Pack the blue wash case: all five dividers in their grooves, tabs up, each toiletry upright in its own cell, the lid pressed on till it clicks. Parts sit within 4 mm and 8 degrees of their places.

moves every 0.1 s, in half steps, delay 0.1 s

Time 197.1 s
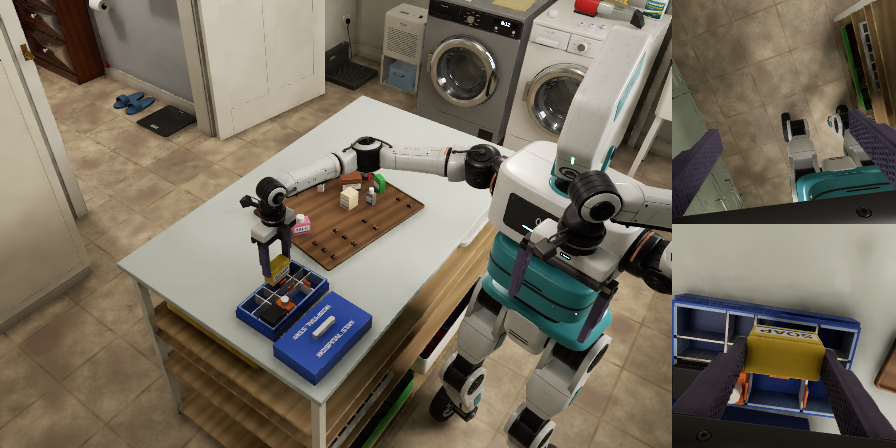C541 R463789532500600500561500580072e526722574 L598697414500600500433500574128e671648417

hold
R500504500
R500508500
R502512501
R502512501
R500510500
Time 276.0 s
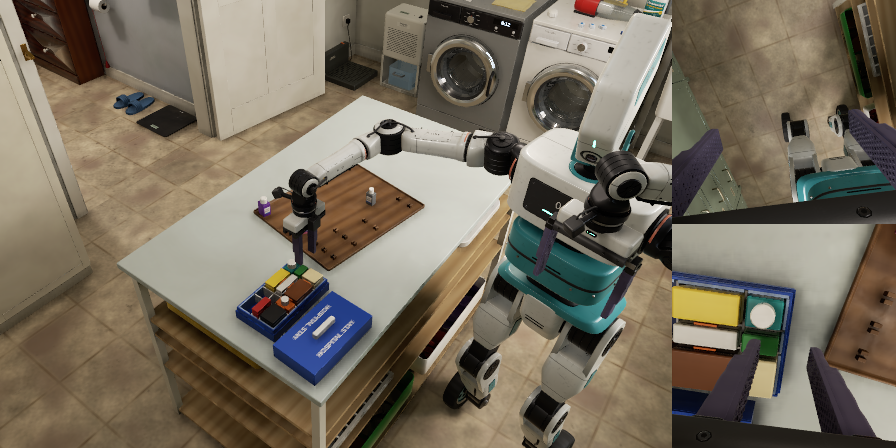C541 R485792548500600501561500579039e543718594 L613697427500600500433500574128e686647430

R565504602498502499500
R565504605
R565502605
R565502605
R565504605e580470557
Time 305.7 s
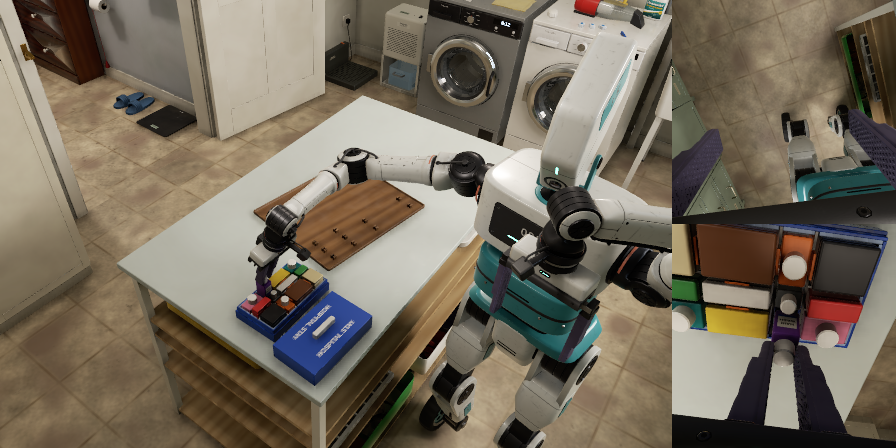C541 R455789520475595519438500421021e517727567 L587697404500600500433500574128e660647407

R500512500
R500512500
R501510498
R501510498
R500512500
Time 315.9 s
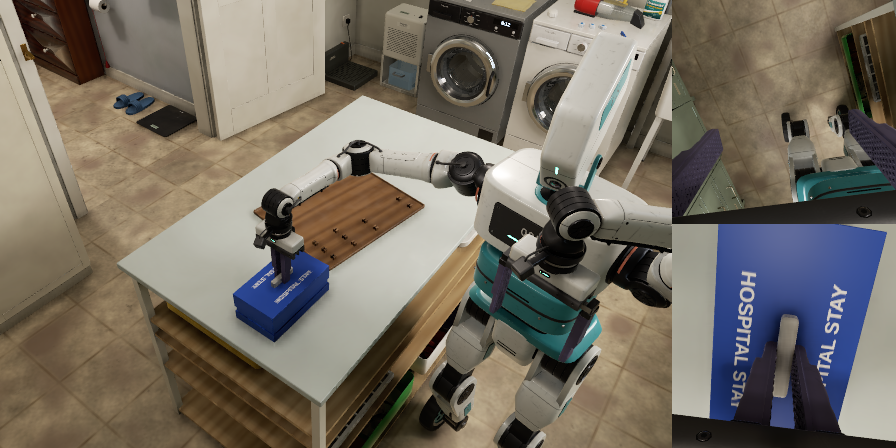C541 R468790521500600500420500561016e520726575 L587697404500600500433500574128e660647407

R500510500
R501510498
R501508498
R500508500
R500510500499498497500
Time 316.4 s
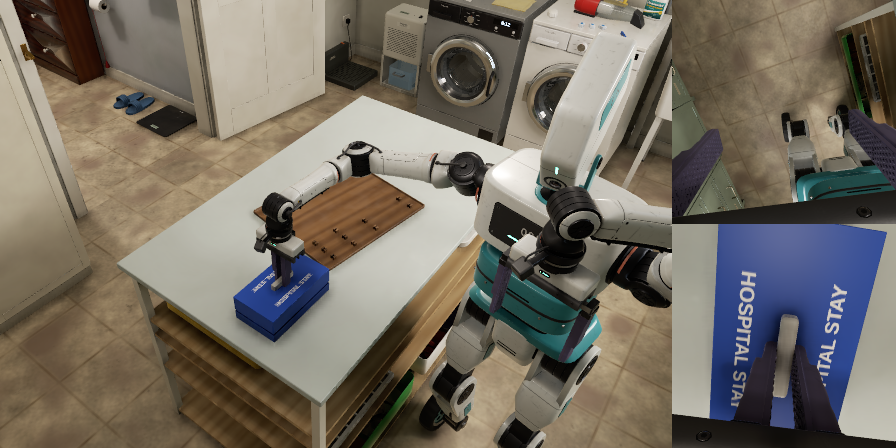C541 R468793521500600500420500561016e520726575 L587697404500600500433500574128e660647407

R500510500
R501510498
R501512498
R500516500
R500520500
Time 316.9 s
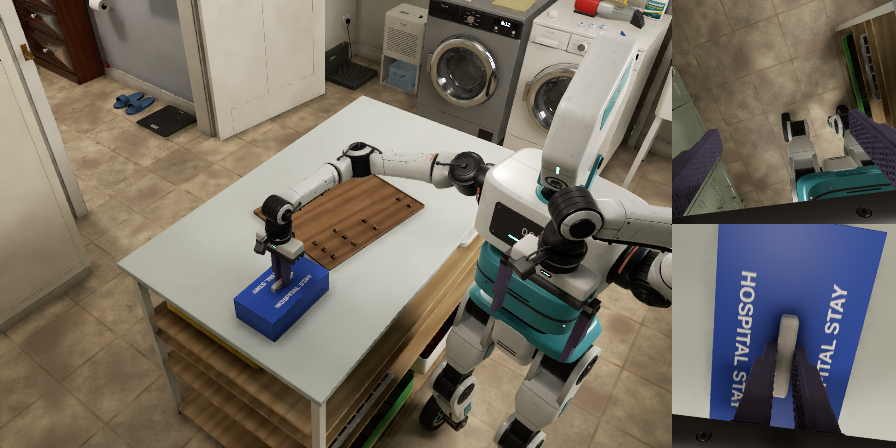C541 R468795521500600500420500560016e520727574 L587697404500600500433500574128e660647407

R500524500
R501526498
hold
hold
R500520500
R500514500
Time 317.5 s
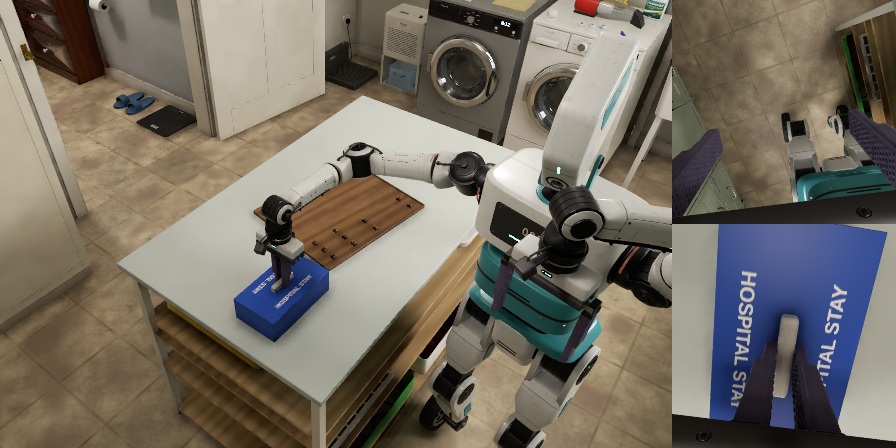C541 R468795521500600500420500560016e520727574 L587697404500600500433500574128e660647406

R501508498
R501502498
R501496498
R501490498500500500500
hold
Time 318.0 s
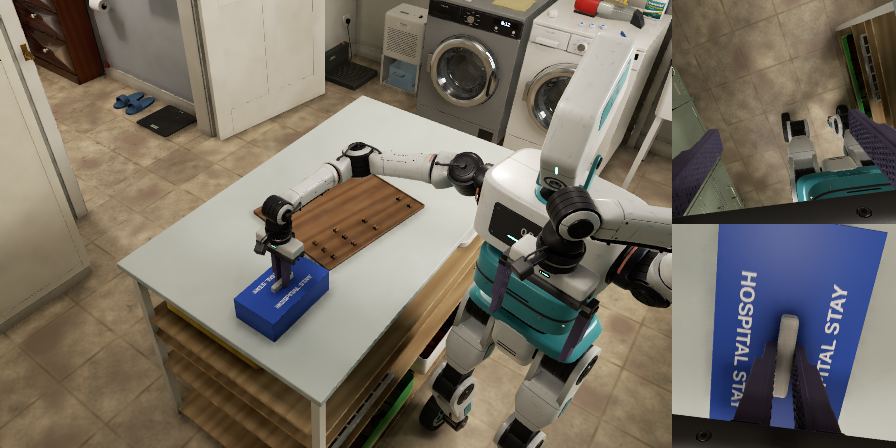C541 R468795521500600500420500560016e520727574 L587697404500600500433500574128e660647407

hold
hold
R502496501
hold
hold
hold
R500498500
hold
hold
hold
R502500501500500500523
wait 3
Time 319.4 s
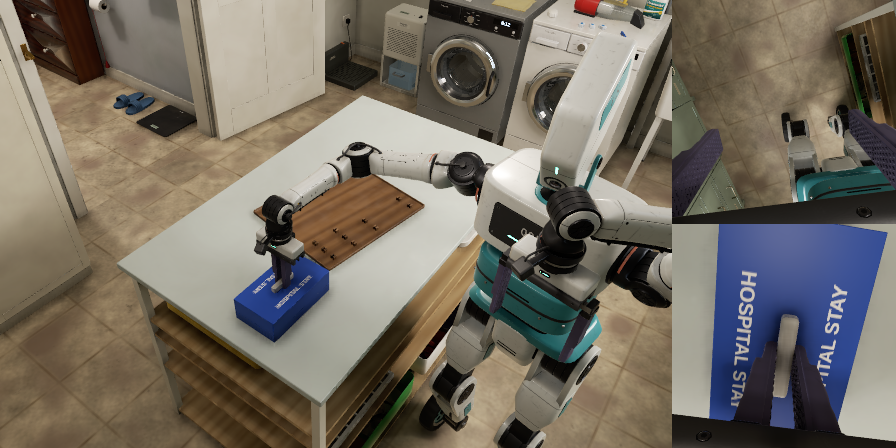C541 R468795521500600500420500560016e520727575 L587697404500600500433500574128e660647407

hold
R500500500
R500496500
R500478500
R500458500
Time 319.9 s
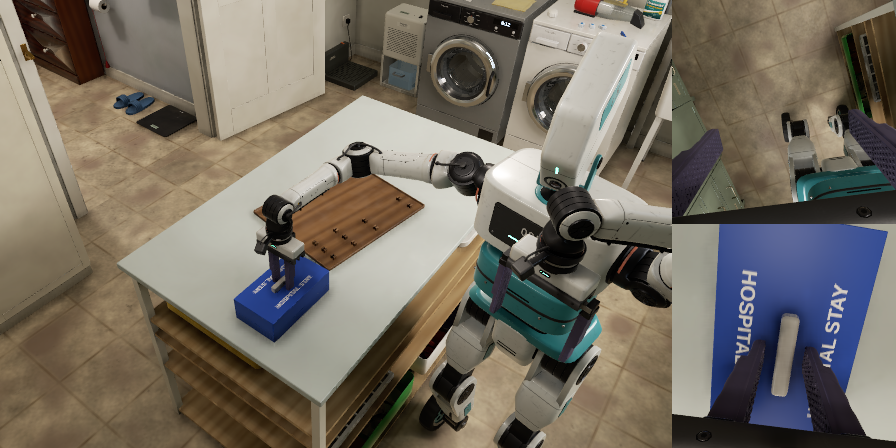C541 R468794521500600500420500560039e521727575 L587697404500600500433500574128e660647407

R500438500
R500426500
R500422500
R500428500
R500446500
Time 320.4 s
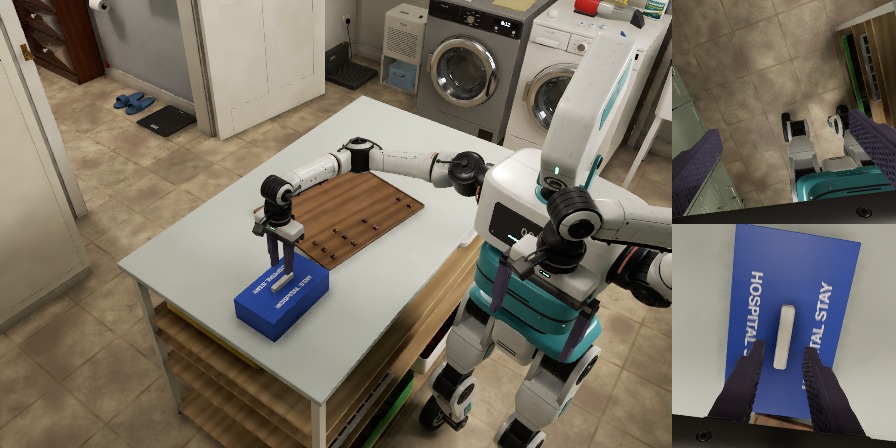C541 R468777521500600500420500560039e520723574 L587697404500600500433500574128e660647407

R500466500
R500484500
hold
hold
hold
hold
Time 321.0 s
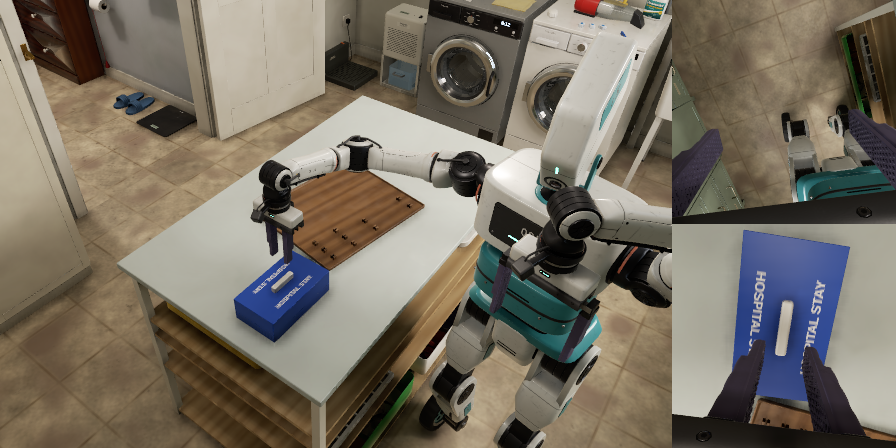C541 R468769521500600500420500560039e519721573 L587697404500600500433500574128e660647407

hold
R499500497
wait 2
R500500500500500500540
R500500500500500500540
R500500500500500500540
R500500500500500500540
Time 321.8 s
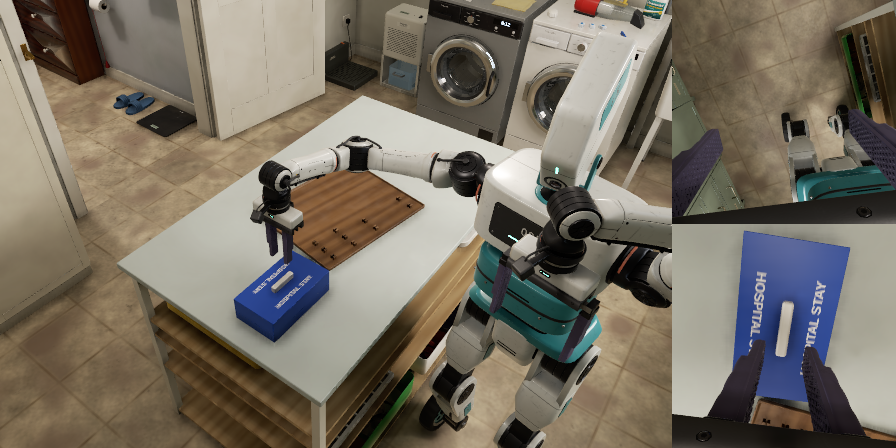C541 R468769521500600500420500560047e518721572 L587697404500600500433500574128e660647407

R500500500500500500540
R500500500500500500540
R500500500500500500540
R500500500500500500533
hold
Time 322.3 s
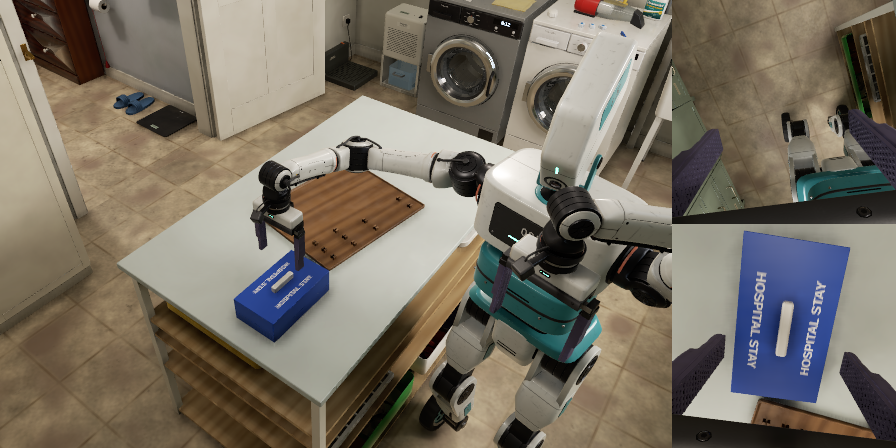C541 R468769521500600500420500560127e518721572 L587697404500600500433500574128e660647407

hold
hold
hold
hold
hold
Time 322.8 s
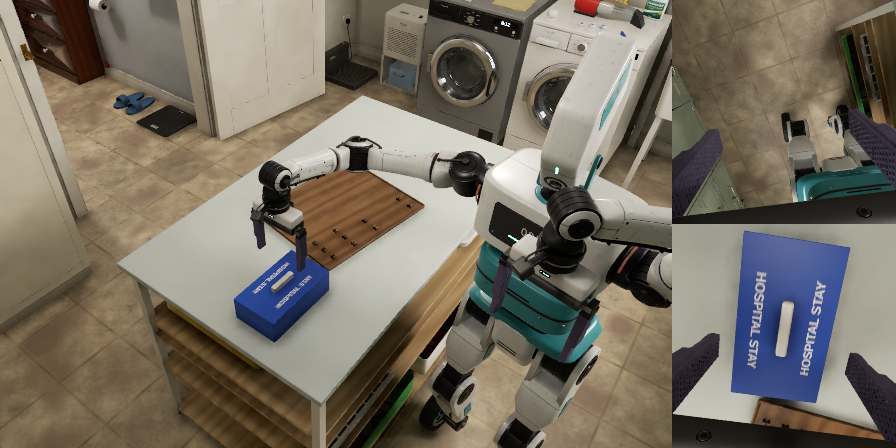C541 R468769521500600500420500560128e518721572 L587697404500600500433500574128e660647407

hold
hold
hold
hold
hold
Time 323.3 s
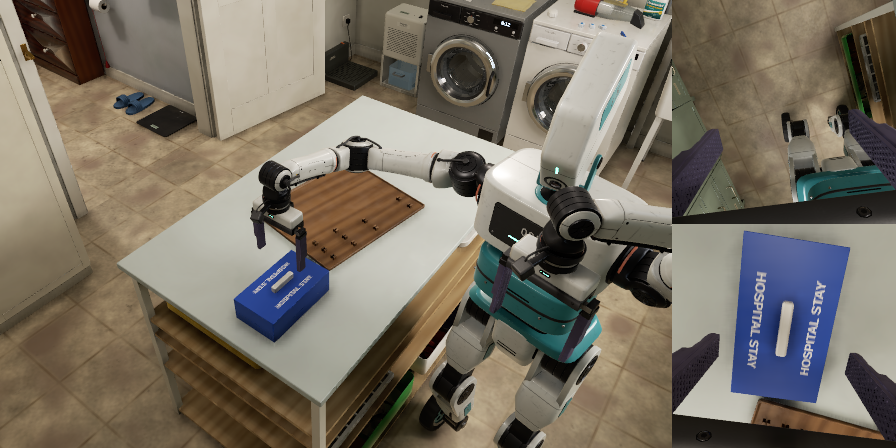C541 R468769521500600500420500560128e518721572 L587697404500600500433500574128e660647407

done
